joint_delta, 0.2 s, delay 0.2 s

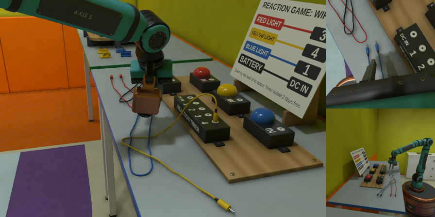R joints -15 -12 122 21 53 122, 548 196 76, 22 36 -91, 89 -46 3, 26. Camera 174 -626 418, 41 83 -39, 90 -44 1

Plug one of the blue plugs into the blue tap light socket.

R485521499499505496500
